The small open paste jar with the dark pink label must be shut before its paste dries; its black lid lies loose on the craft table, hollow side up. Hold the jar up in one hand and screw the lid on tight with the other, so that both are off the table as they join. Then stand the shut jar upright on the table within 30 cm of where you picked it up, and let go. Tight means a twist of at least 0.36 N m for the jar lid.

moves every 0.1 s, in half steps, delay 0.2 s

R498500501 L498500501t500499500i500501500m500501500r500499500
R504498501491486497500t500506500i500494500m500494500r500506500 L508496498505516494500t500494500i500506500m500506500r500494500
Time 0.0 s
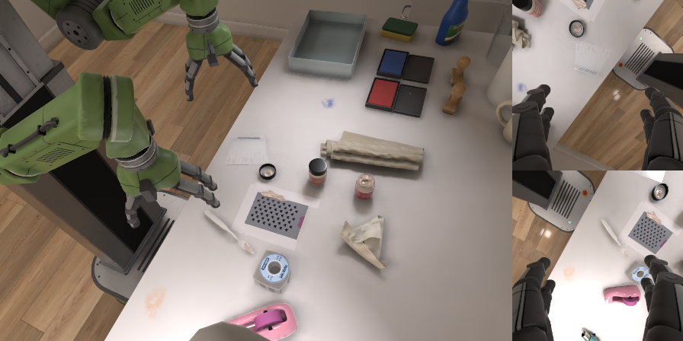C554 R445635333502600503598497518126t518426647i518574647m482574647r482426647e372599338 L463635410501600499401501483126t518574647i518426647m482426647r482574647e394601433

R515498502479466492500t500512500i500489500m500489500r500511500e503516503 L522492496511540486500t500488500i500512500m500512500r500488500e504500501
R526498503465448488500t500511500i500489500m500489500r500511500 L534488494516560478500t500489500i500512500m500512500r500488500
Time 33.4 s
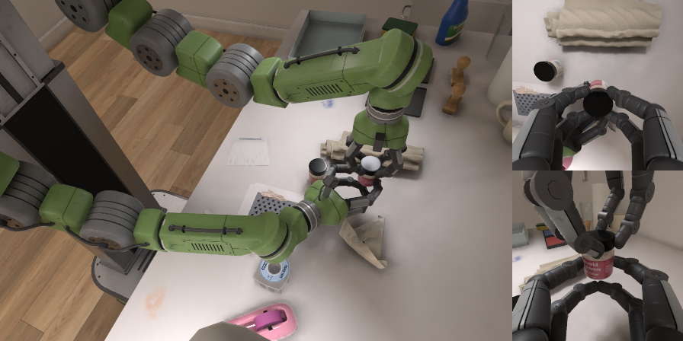C554 R537665357579522557559500419032t518477646i518526646m482505640r482495640e410646332 L539652358499600500595501470020t519518645i518482645m482484645r482517645e475615392

R498498501500498500500 L494496502500548500500i505540475m506535480r506463479
Rt500533484i500456477m500477485r500523485 L494496502500552500500i505540474m506535480r506463478
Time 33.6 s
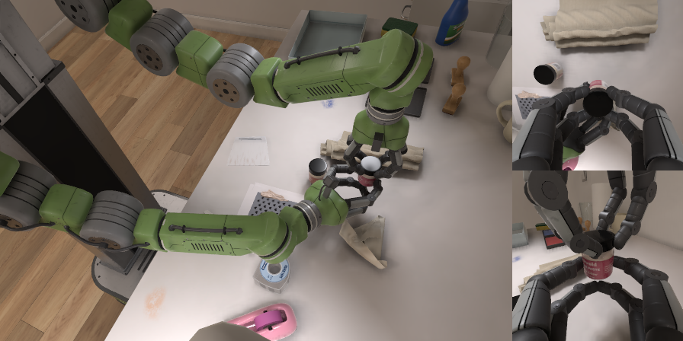C554 R537665357579522557558500419032t518477646i518525646m482505640r482495640e410646332 L539652358499600500592501460020t519518645i518482645m482484645r482517645e475615392

L494498502500552500500i505540475m506535480r506463479
L494498502500544500500t498473486i505540475m506535480r506463479
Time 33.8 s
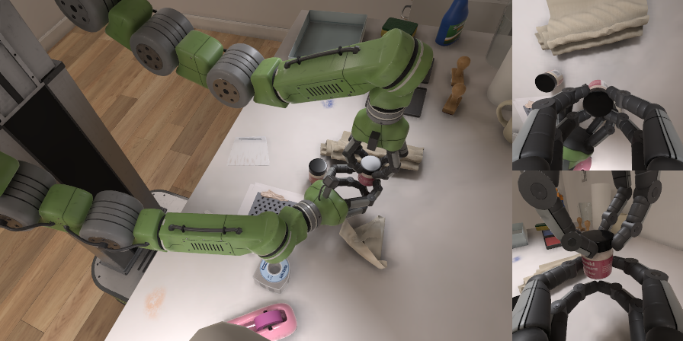C554 R537665357579522557558500419032t519476646i518524645m482505640r482495640e410646332 L539651358499600500582501443020t519518645i518482645m482484645r482517645e475615392

Ri500458479 L496496501500532500500i505540475m506535480r506463479
Ri500459480 L496496501500518500500i505540475m506535480r506463478
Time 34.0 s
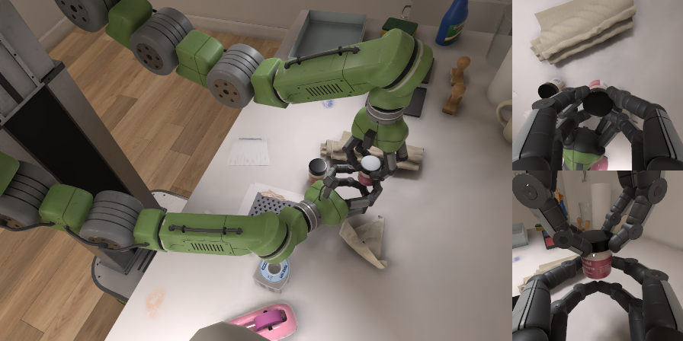C554 R537665357579522557558500419032t519475647i518523644m482505640r482495640e410646332 L539652358499600500571501429020t519518645i518482645m482484645r482517645e475616392

Li505540475m506535480r506463478
Li505540474m506535480r506463478
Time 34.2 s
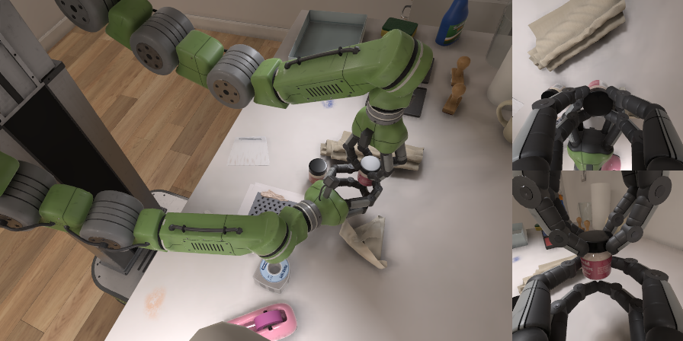C554 R537665357580522556558500418032t519475647i518523644m482505640r482495640e410646332 L539652358499600500564501423020t519518645i518482645m482484645r482517645e475615392

Li505540474m506535480r506463478
Rt499524490i500472490m500484491r500516491 Li505540474m506535480r506463478
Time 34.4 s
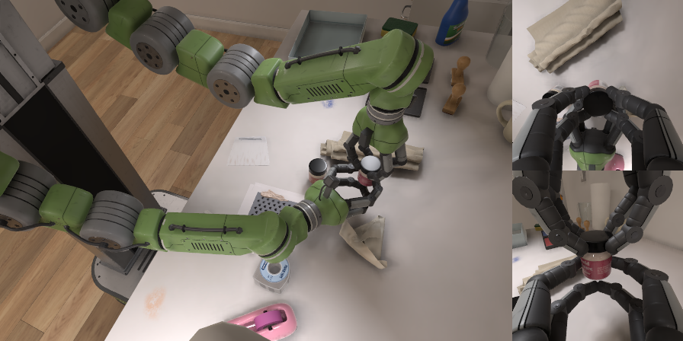C554 R537665357580522556558500418032t519475647i518523644m482505640r482495640e410646332 L539652358499600500564501423020t519518645i518482645m482484645r482517645e475615392

Rt500506499i500493499m500496499r500504499 Li505540474m506535480r506463478
R494496502t500499500i500500501m500501500r500499500 Li505540474m506535480r506463478
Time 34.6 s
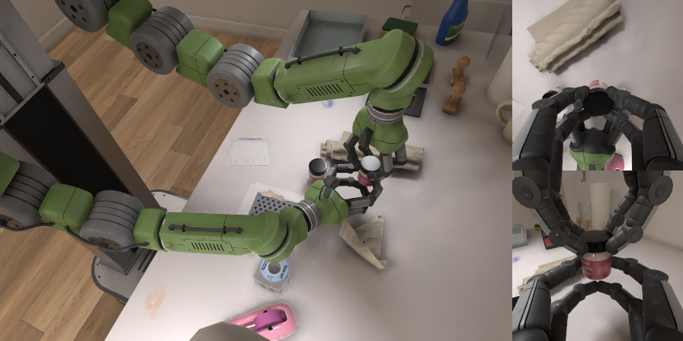C554 R537665357580522556558500418032t519475647i518523644m482505640r482495640e410646332 L539652358499600500564501423020t519518645i518482645m482484645r482517645e475615392

Rt500499500i500501500m500501500r500499500 Li505540475m506535480r506463478
Rt500498499m500501499r500499499 Li505540475m506535480r506463479
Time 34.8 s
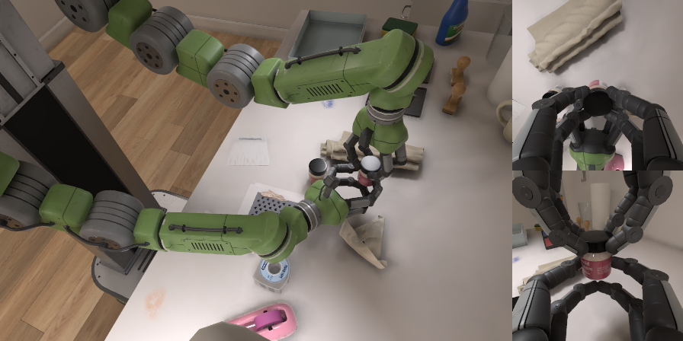C554 R537665357580522556558500418034t519474647i518524644m482506641r482494641e410646332 L539652359499600501564501423020t519518645i518482645m482484645r482517645e475615392

Rt500498500i500500499m500502500r500498500 Li505540475m506535480r506463479
Rt500494500i500506501m500511502r500489502 Li505540475m506535480r506463479
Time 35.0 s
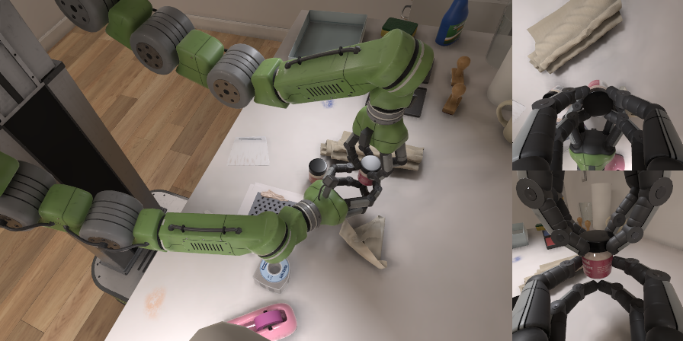C554 R537665357579522557559500419037t519473647i518526645m482507641r482493641e410646332 L539652359499600501563501422020t519518645i518482645m482484645r482517645e475615392

Rt500489499i500514501m500523504r500477504 Li506540475m506535480r506463479
R493498496t500485500i500522502m500529505r500472505 Li506540475m506535480r506463479
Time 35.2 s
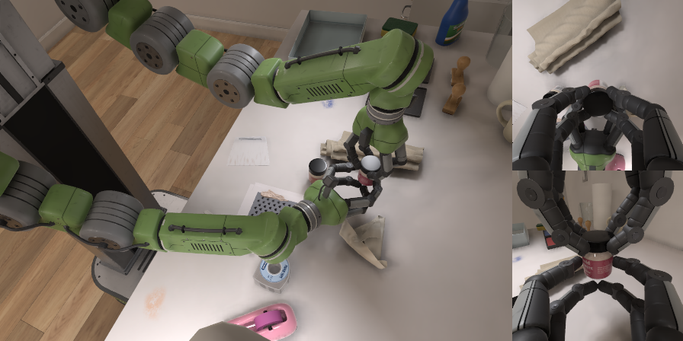C554 R537665357579522557559500419039t519472647i518527645m482508641r482491641e410646332 L539652358499600501563501422020t519518645i518482645m482484645r482517645e475615392

R478498484t500486500i500519501m500527503r500473503 Li506540475m506535480r506463479
R460500472t500492500i500509500m500518501 Li506540475m506535480r506463479
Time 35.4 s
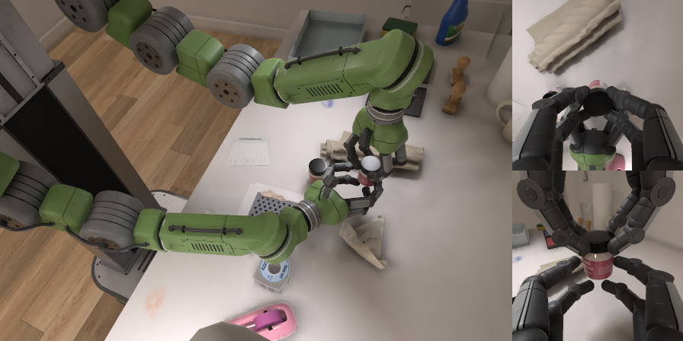C554 R537665357579522557559500419055t519464647i518535646m482522644r482478644e410646332 L539652358499600500563501422020t519518645i518482645m482484645r482517645e475615392

R442500461i500501499m500510500r500490500 Li506540475m506535480r506463479
R434498455t499500500i500497500 L494500502i506540475m506535480r506463479
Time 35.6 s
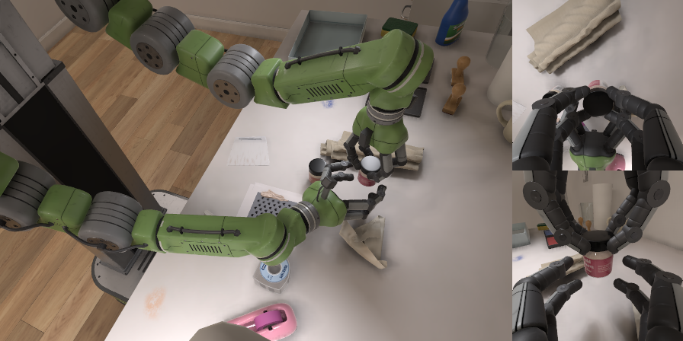C554 R534665355579522557559500419076t519455647i518548647m482538646r482462646e406648331 L539652358499600500563501422020t519518645i518482645m482484645r482517645e475615392

R439498458 L495514506i506540475m506535480r506463479
R452498464 L497528509i506540475m506535480r506463479
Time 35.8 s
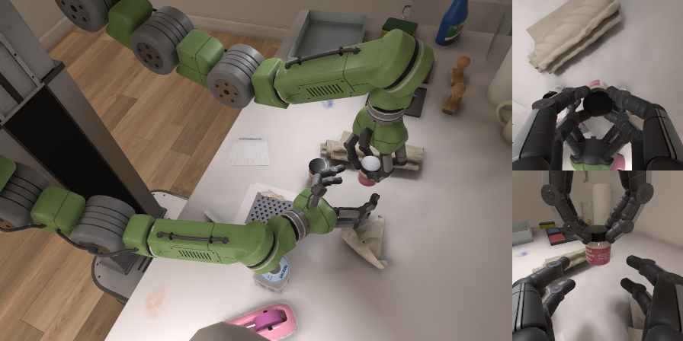C554 R527665350579522557559500419077t519454647i518547646m482544646r482456646e400650331 L539652358499600500563501422020t519518645i518482645m482484645r482517645e475616392

R465500473 L499540511i506540475m506535480r506463479
R476500482 L499544511499500498500i506540475m506535480r506463479
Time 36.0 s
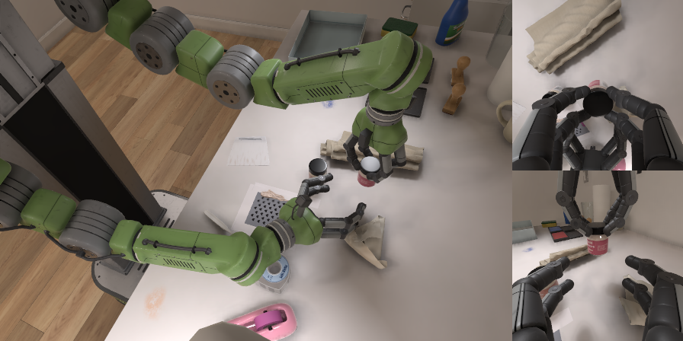C554 R521665345579522557559500419076t518454647i518546646m482545646r482455646e396651330 L539654359499600501563501422020t519518645i518482645m482484645r482517645e475618393

R488498493 L498546507i506540475m506535480r506463479
L495544506i506540475m506535480r506463479
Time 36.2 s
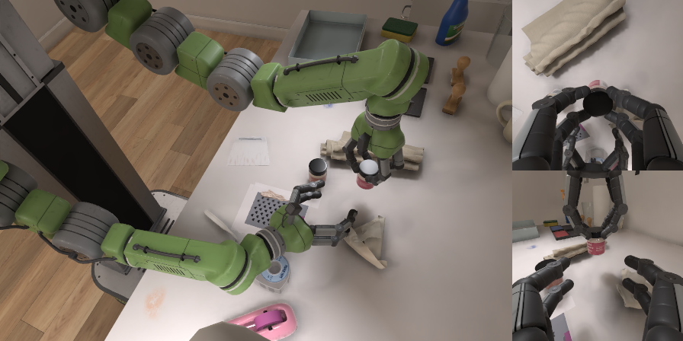C554 R517665343579522557559500419075t518454647i518546647m482545646r482455646e394652330 L539659360499600500563501422020t519518645i518482645m482484645r482517645e474621394

L497532503i506540475m506535480r506463479
L497524503i506540475m506535480r506463479
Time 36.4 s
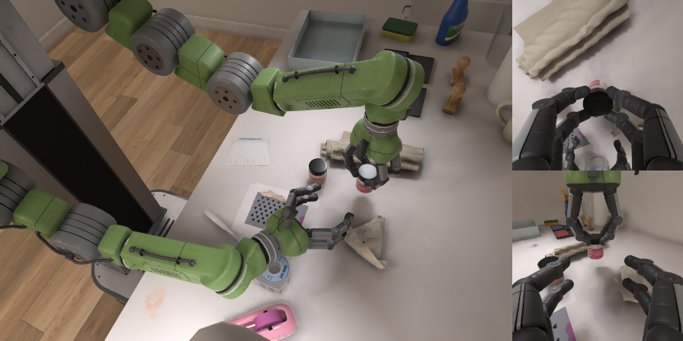C554 R517665342579522557559500419075t518454647i518545647m482545646r482455646e393652330 L539663360499600500563501422020t519518645i518482645m482484645r482517645e473622394

L496516501i506540475m506535480r506463479
L496508501i506540475m506535480r506463479
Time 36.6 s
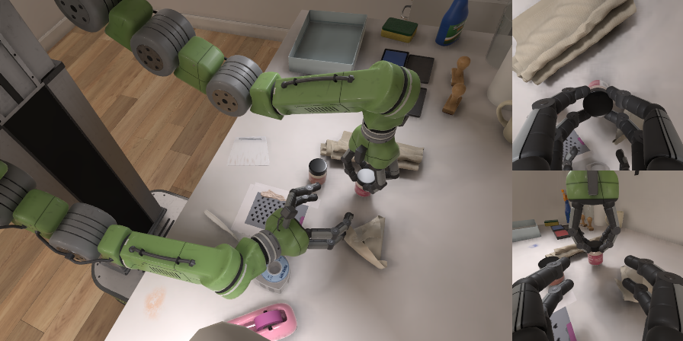C554 R517665342579522557559500419075t518454647i518545647m482545646r482455646e393652330 L539668361500600500563501422020t519518645i518482645m482484645r482517645e472624395

Li506540475m506535480r506463479
Li506540475m506535480r506463479
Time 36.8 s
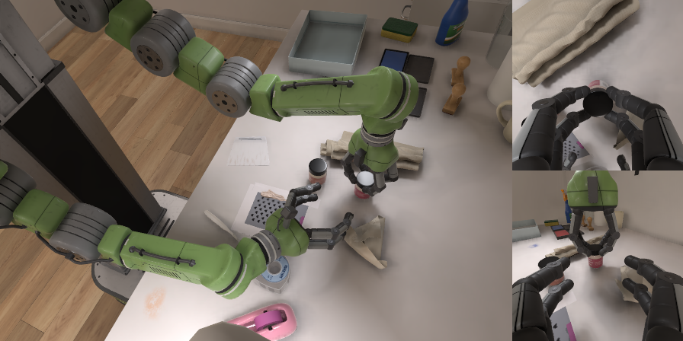C554 R517665342579522557559500419075t518454647i518545647m482545646r482455646e393652330 L539670361500600500563500422020t519518645i518482645m482484645r482517645e472625395

Li506540475m506535480r506463479
Li506540475m506535480r506463479
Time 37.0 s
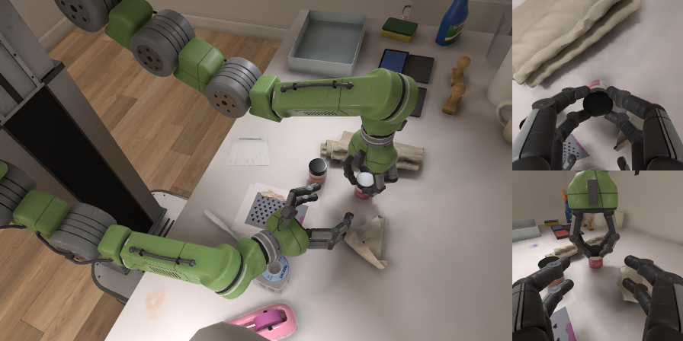C554 R517665342579522557559500419075t518454647i518545647m482545646r482455646e393652330 L539670361500600500563500422020t519518645i518482645m482484645r482517645e472625395

Lt499482492i503528486m503524489r503474488
Lt500496499i501507498m501506498r501493498
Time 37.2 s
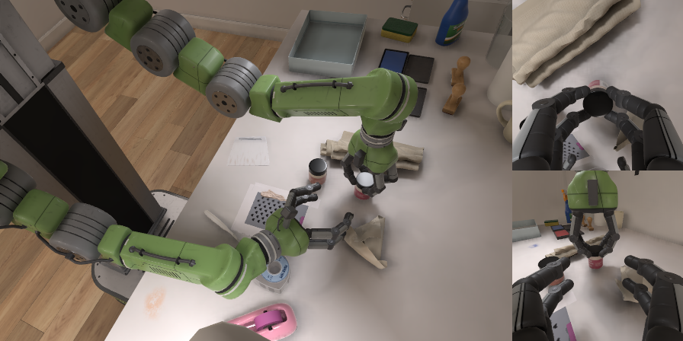C554 R517665342579522557559500419075t518454647i518545647m482545646r482455646e393652330 L539670361500600500563500422020t519518645i518482645m482484645r482517645e472625395

Lt500501500i500499500m500499500r500501500
Lt500501500m500499500
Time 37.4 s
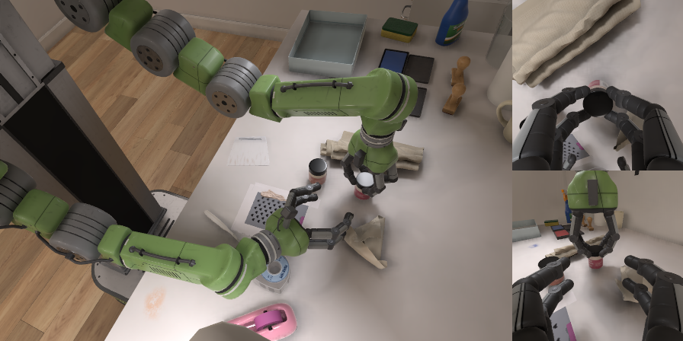C554 R517665342579522557559500419075t518454647i518545647m482545646r482455646e393652330 L539670361500600500563500422021t519519645i518482645m482484645r482517645e472625395

Lt499501500i500499500m500499500r500501500
Lt499501500i500499500m500498500r500501500
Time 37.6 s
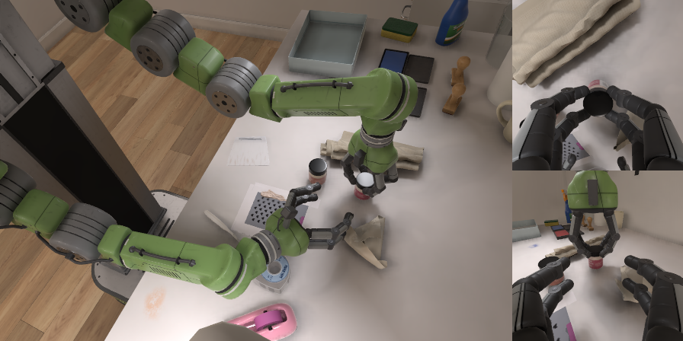C554 R517665342579522557559500419075t518454647i518545647m482545646r482455646e393652330 L539670361500600500563500422026t519521645i518479646m482482646r482519646e472625395

Lt499507500i500493500m500490500r500509500
Lt499516500i500485500m500481500r500517500
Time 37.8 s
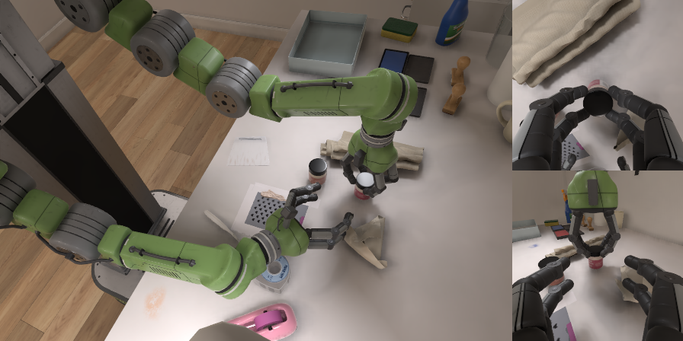C554 R517665342579522557559500419075t518454647i518545647m482545646r482455646e393652330 L539670361500600500563500422027t519522645i518479646m482482646r482520646e472625395

L498492501t499524500i500481500m500478500r500524500
L498476501t500516500i500484500m500483500r500517500
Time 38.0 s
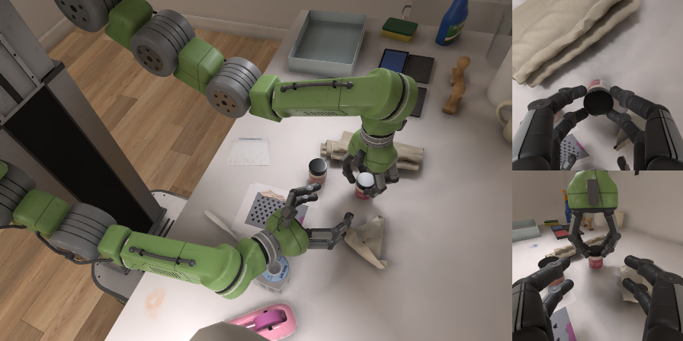C554 R517665342579522557559500419075t518454647i518545647m482545646r482455646e393652330 L539670361500600500563500422034t519526646i518475646m482477646r482524646e472625395

L497458503t500506501i500491501m500491501
L498442507r500502501
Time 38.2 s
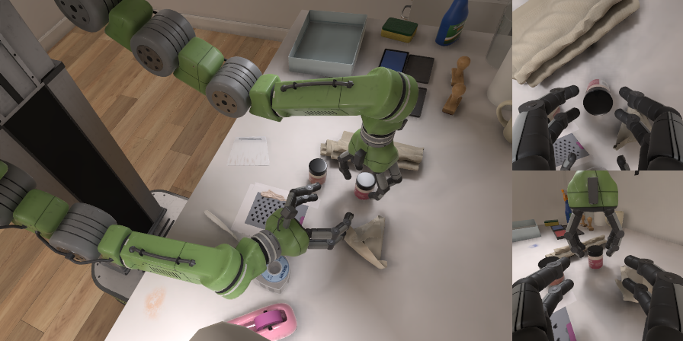C554 R517665342579522557559500419075t518454647i518545647m482545646r482455646e393652330 L539668361500600500563500422067t518544646i518461646m482460646r482541646e473624395

L501434510497500497500m500499500
L502434514495500489500
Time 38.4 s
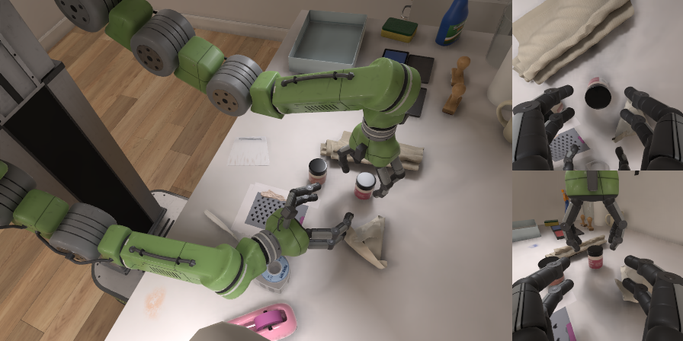C554 R517665342579522557559500419075t518454647i518545647m482545646r482455646e393652330 L539662361500600500563500422070t518544646i518457647m482457647r482543646e473622395

L502444520491500484500
L503456522490500482500
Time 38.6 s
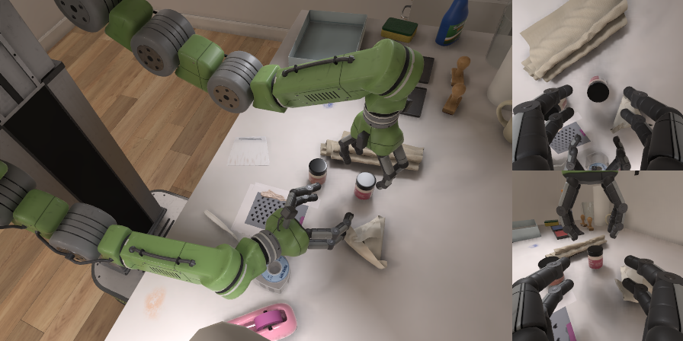C554 R517665342579522557559500419075t518454647i518545647m482545646r482455646e393652330 L540655362504600498563496422070t518543647i518457647m482457647r482543647e474622395

L504472522493500483500
L503482518494500487500
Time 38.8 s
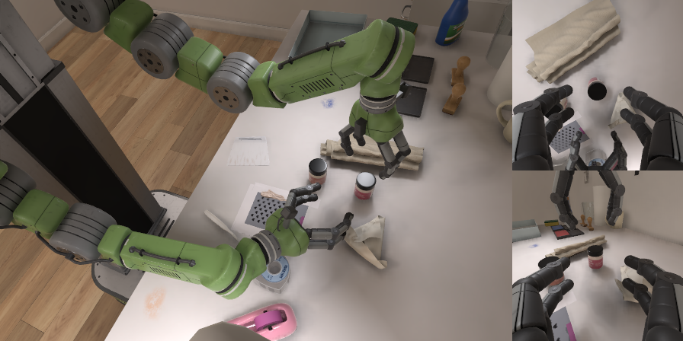C554 R517665342579522558559500419075t518454647i518545647m482545646r482455646e393652330 L541650365511599494562488422070t518543647i518457647m482457646r482543647e472624397

L502488514495500491500
L500494508
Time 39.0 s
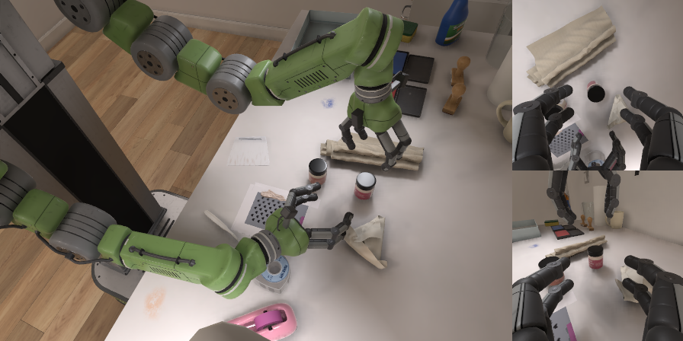C554 R517665342579522557559500419075t518454647i518545647m482545646r482455646e393652330 L542648367516598492561483423070t518543647i518457647m482457646r482543647e472627399

hold
hold
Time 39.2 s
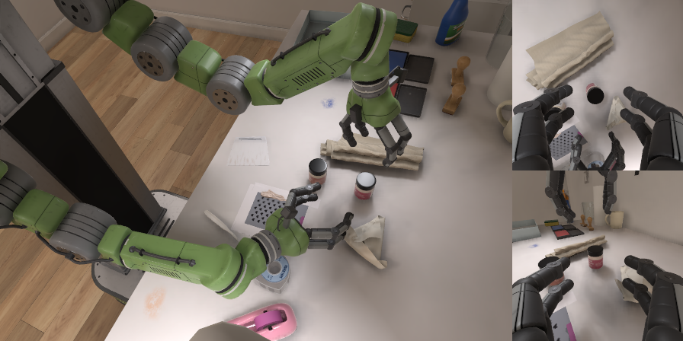C554 R517665342579522557559500419075t518454647i518545647m482545646r482455646e394652330 L543647367518598491561481423070t518543647i518457647m482457646r482543647e471627400

hold
hold
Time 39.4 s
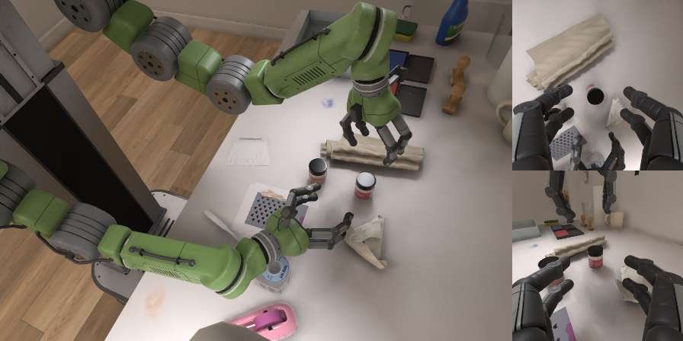C554 R517665342579522557559500419075t518454647i518545647m482545646r482455646e394652330 L543648367518598491561481423070t518543647i518457647m482457646r482543647e471627400

hold
hold
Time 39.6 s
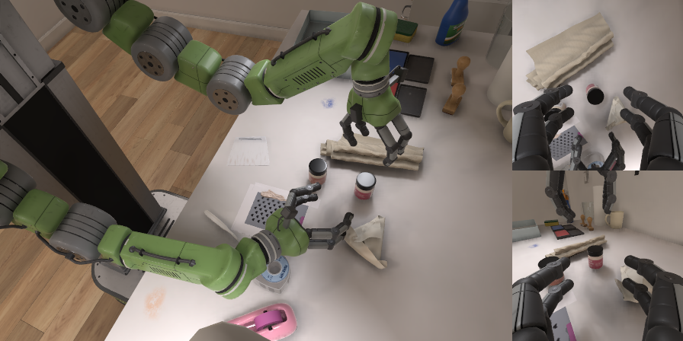C554 R517665342579522557559500419075t518454647i518545647m482545646r482455646e393652330 L543648367518598491561481423070t518543647i518457647m482457646r482543647e471627400

hold
hold
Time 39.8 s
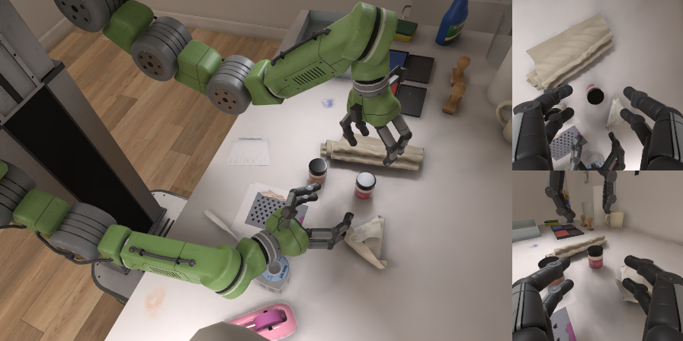C554 R517665342579522557559500419075t518454647i518545647m482545646r482455646e393652330 L543648367518598491561481423070t518543647i518457647m482457646r482543647e472627400

hold
hold
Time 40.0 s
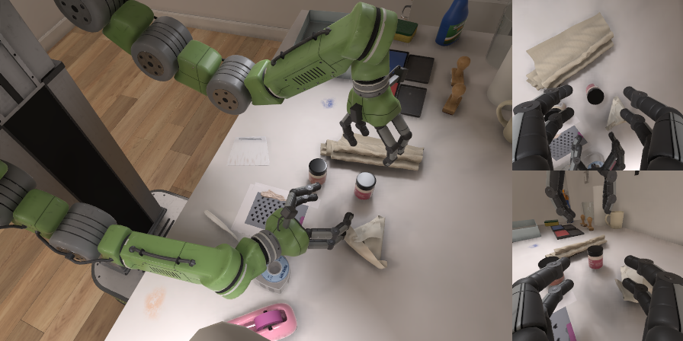C554 R517665342579522557559500419075t518454647i518545647m482545646r482455646e393652330 L543648367518598491561481423070t518543647i518457647m482457646r482543647e472627400

hold
hold
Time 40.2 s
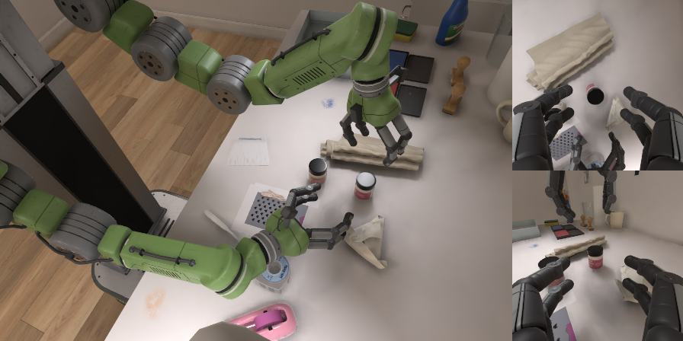C554 R517665342579522557559500419075t518454647i518545647m482545646r482455646e393652330 L543648367518598491561481423070t518543647i518457647m482457646r482543647e472627400

hold
hold
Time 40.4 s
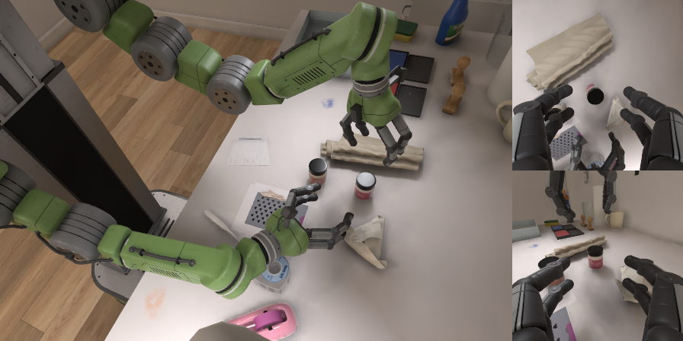C554 R517665342579522557559500419075t518454647i518545647m482545646r482455646e393652330 L543648367518598491561481423070t518543647i518457647m482457646r482543647e472627400

hold
hold
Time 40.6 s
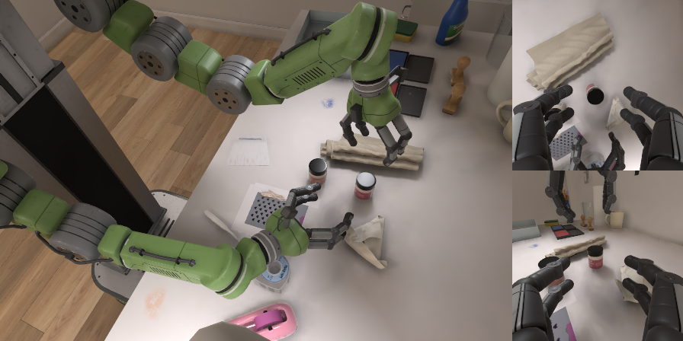C554 R517665342579522557559500419075t518454647i518545647m482545646r482455646e393652330 L543648367518598491561481423070t518543647i518457647m482457646r482543647e472627400

done
